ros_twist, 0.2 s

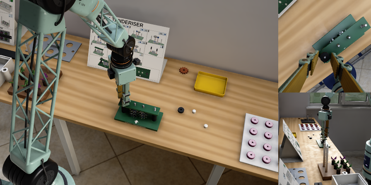R 531 -159 122, -1 0 -100, -74 -68 0, 42. Base. Camera -312 -502 1265, 61 19 -77, 31 -95 1

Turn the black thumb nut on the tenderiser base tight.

twist: {linear: {x: 0.000, y: 0.000, z: 0.000}, angular: {x: 0.00, y: 0.00, z: 0.00}}
gripper: {position: 0.002}
cmd_vel: {linear: {x: 0.000, y: 0.000}, angular: {z: 0.00}}
